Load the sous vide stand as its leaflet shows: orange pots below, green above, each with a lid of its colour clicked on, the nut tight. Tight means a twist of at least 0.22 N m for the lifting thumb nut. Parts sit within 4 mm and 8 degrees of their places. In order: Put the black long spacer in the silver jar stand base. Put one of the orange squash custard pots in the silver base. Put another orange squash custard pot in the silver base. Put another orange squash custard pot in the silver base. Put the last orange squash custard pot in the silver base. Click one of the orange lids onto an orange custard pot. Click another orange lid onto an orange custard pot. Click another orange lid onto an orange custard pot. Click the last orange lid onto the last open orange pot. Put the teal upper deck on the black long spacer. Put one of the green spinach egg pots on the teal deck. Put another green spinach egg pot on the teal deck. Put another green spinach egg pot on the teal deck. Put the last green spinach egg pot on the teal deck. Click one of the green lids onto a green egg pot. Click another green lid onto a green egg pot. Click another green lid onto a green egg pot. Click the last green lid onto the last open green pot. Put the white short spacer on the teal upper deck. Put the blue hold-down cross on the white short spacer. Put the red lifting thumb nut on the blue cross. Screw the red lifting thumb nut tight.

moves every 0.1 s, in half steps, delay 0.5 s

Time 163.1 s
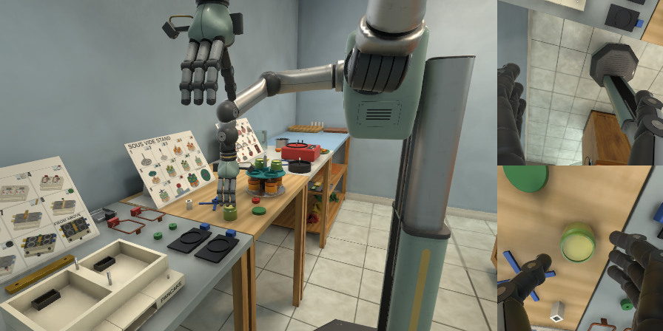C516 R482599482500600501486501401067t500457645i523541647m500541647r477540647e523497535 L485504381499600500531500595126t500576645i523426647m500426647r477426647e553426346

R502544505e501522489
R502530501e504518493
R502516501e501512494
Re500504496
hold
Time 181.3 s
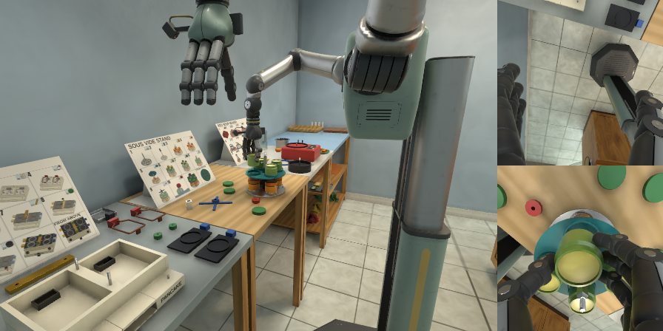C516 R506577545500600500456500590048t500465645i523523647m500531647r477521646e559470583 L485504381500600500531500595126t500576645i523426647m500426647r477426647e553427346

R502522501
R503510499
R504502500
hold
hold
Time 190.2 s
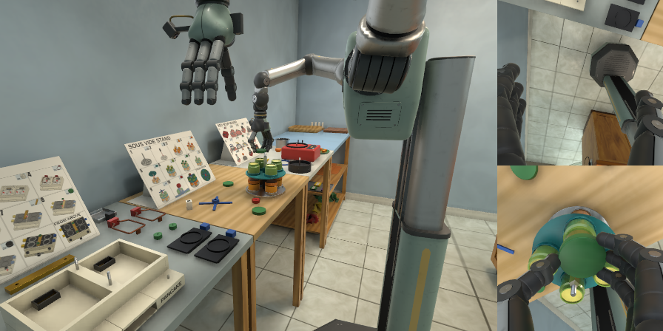C516 R514572565500600500583500556050t500469644i523527646m500536646r477526646e577474594 L485504381500600500531500595126t500576645i523426647m500426647r477426647e553427346

R501530498
R501522498
R503516499
R504514500
R503514499
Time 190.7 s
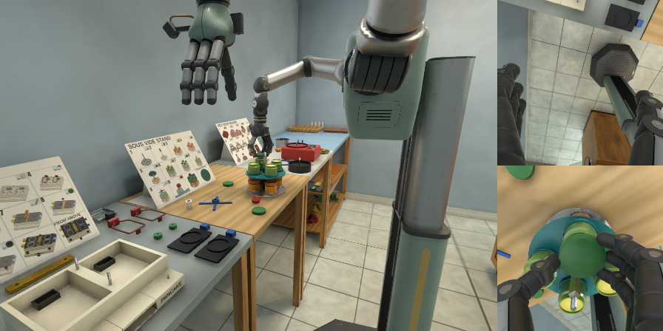C516 R514579564500600501583500556050t500469644i523527646m500536646r477526646e574477594 L485504381499600500531500595126t500576645i523426647m500426647r477426647e553427346

R503518499
R504520500
R504522500i500483495m500483497r500484496
R505522498
R505520498
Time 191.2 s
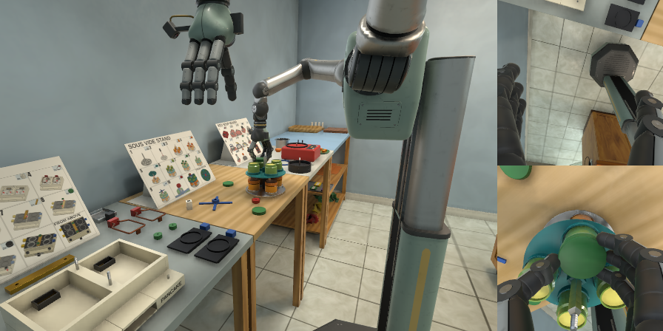C516 R514583564499600502583500556050t500469644i523527646m500536646r477525646e573479594 L485504381499600500531500595126t500576645i523426647m500426647r477426647e553427346

R505510498
R505500496
R505498496
hold
hold
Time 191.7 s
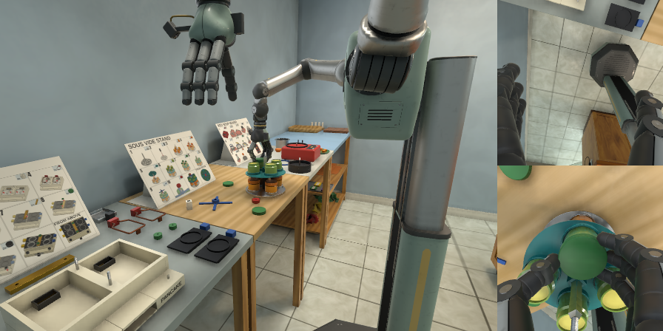C516 R514583564499600502583500556049t500469644i523527646m500536646r477525645e573480594 L485504381499600500531500595126t500576645i523426647m500426647r477426647e553427346

hold
hold
R502500501
hold
hold
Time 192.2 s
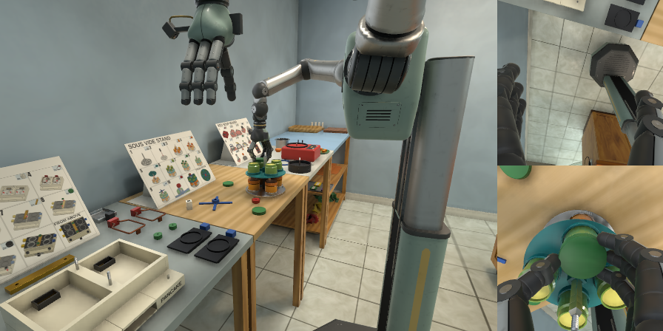C516 R514583564499600501583500556049t500469644i523527646m500536646r477526646e573479594 L485504381499600500531500595126t500576645i523426647m500426647r477426647e553427346

R503500499
R503498499
hold
hold
hold
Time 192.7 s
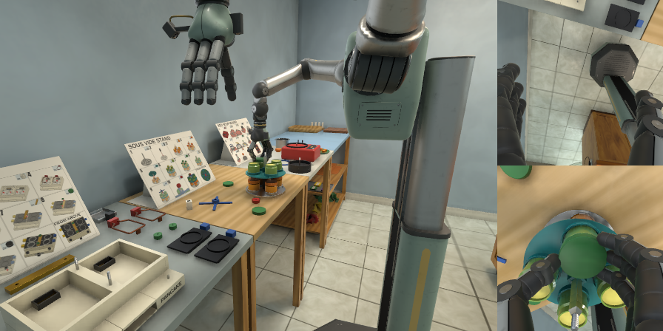C516 R514582564499600501583500556050t500469644i523527646m500536646r477526646e573479594 L485504381499600500531500595126t500576645i523426647m500426647r477426647e553427346

Rt500525492i500485497m500485498r500486497
Rt500511498i500494499m500494500r500494499
Rt500499500i500501500m500500501r500500499
Rm500501500r500501500
hold
Rt500500499i500501500m500501499r500501500
Rt500499500i500502500m500502500r500502500
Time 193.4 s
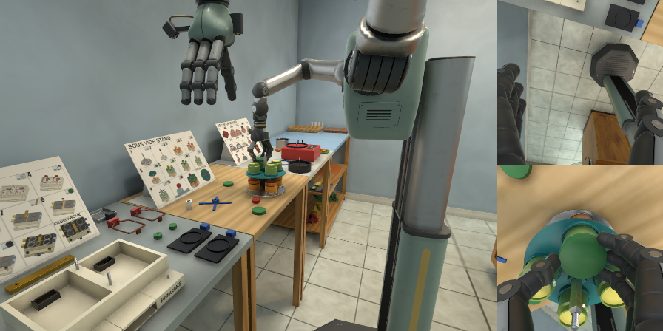C516 R514582564499600501583500556050t500469644i523528647m500537646r477526646e573479594 L485504381499600500531500595126t500576645i523426647m500426647r477426647e553427346

Rt500494500i500508500m500506500r500508500
Rt500489501i500514500m500509500r500516500
Rt500489501m500506500
Rt500494501i500507500r500508500
Rt500498500i500501500m500499500r500502500
